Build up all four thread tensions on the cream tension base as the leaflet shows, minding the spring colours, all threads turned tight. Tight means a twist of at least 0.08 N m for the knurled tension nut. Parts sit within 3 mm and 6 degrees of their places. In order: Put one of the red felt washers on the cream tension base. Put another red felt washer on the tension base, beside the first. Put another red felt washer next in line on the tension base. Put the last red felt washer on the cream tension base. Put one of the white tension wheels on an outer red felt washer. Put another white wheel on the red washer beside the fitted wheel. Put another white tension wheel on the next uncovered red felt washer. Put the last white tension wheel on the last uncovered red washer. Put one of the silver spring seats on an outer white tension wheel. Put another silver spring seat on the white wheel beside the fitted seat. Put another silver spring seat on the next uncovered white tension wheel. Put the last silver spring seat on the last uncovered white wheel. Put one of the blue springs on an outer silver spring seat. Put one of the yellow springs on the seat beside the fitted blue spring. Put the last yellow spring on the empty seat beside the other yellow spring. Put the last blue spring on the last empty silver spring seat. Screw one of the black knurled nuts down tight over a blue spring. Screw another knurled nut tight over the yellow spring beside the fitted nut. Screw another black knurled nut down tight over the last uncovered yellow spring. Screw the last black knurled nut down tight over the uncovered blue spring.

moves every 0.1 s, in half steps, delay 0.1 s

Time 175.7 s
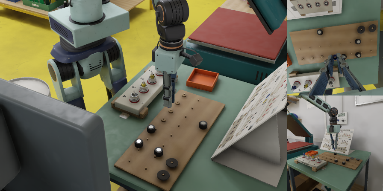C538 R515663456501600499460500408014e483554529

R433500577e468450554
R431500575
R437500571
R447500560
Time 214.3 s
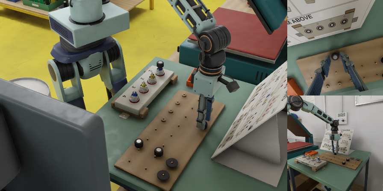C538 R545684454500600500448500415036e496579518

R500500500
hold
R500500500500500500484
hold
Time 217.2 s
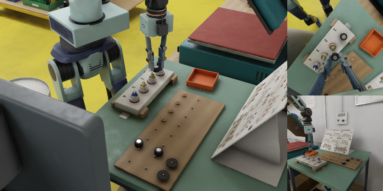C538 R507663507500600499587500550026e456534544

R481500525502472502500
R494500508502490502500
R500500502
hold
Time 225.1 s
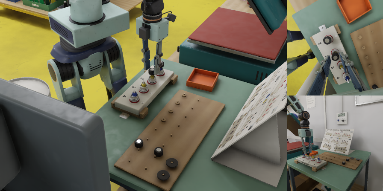C538 R505669510500600500583500444034e461534548

R500500500500382500500
R500500500500382500500e487502487
R500500500500382500500
R500500502500410500500
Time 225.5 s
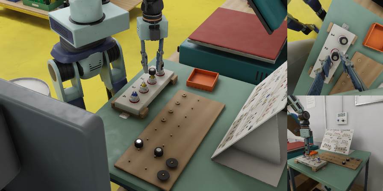C538 R505669509500600500595500531034e457534545

R500500500500456500500
hold
hold
R500500500502502500487
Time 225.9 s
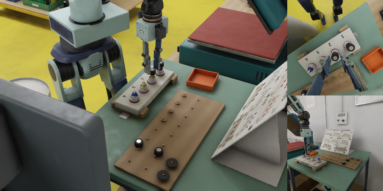C538 R505669510500600500574500567034e456534543

hold
hold
hold
hold
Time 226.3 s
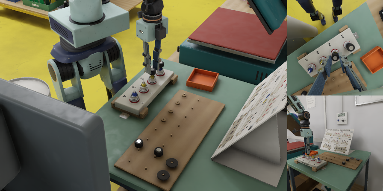C538 R505669510500600501575500567026e456534543

R500500500500500500494
R500500500500526500500
R500500500498574500500
R500500500498608500500
R500500500500618500500
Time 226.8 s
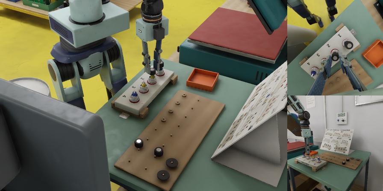C538 R505669510500600500589500545026e457534544

R500500500500618500500
R500500500500618500500
R498500500500620500500
R498500500500618500500
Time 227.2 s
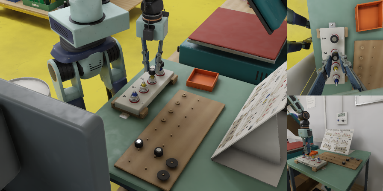C538 R505669510500600500591500459026e460533548

R498500500500618500500
R498500500500616500500
R498500500500618500500
R498500500500620500500
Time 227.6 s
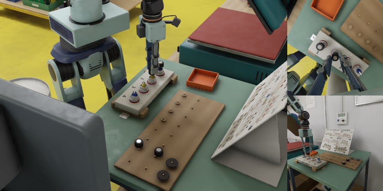C538 R505669510501600500525500403026e463533551

R498500500500618500500
R498500502500616500500
R498500502500616500500
R498500502502620500500
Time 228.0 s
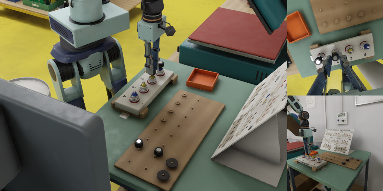C538 R505669509501600499440500420026e466533554

R498500502502620500500
R498500502500618500500
R498500502500616500500e525504519
R498500502500618500500
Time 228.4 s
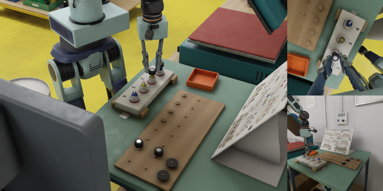C538 R505669509500600499400500497026e470534557

R500500502500618500500
R500500502500618500500
R500500502500620500500
R500500502500620500500
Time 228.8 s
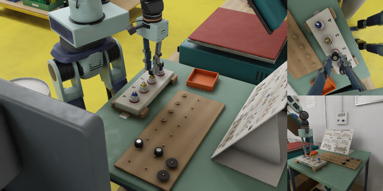C538 R505669510500600500435500576026e475535561

R500500502500616500500
R500500500500618500500
R500500500500620500500
R500500500498618500500
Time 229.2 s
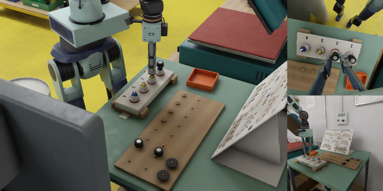C538 R505669510500600501520499598026e480536565

R500500500498590500500
R500500500500546500500
hold
hold
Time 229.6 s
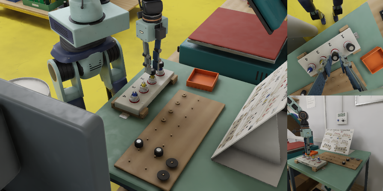C538 R505669510500600501575499566026e485538569

R500500500500498500510
R500500500500498500508
hold
hold
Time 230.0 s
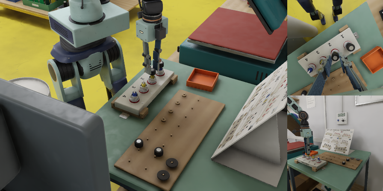C538 R505669510500600501574499567032e485538569

R500500500500492500500
R500500500500452502500
R500500500500406502500
R500500498500386500500
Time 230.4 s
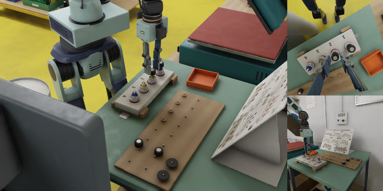C538 R505669510500600500563500578034e484538568

R500500498500384498500
R500500500500380500500
R500500500500382500500
R500500502502382500500
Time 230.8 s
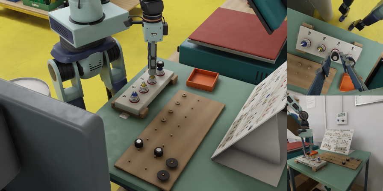C538 R505669510500600500481500598034e478535563

R498500500502382500500
R500500500500380500500
R500500500500382500500
R500500500500380500500
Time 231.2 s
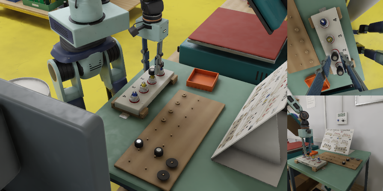C538 R505669510500600500411500546034e473534559

R500500500500382500500
R500500500500384500500
R500500500500382500500
R500500500500384502500
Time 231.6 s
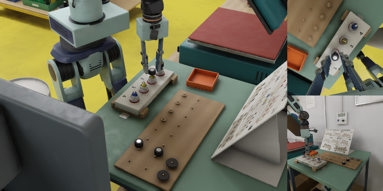C538 R505669510500600499409500458034e468533555

R500500500500382502500
R500500500502384500500e488500491
R500500500502380500500
R500500500500384500500
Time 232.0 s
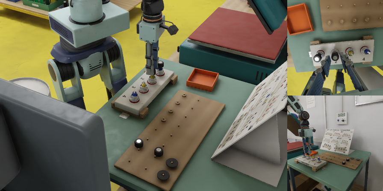C538 R505669510500600500476500403034e465533552

R500500500500384500500
R500500500500384500500
R500500500500382500500
R500500500500384500500
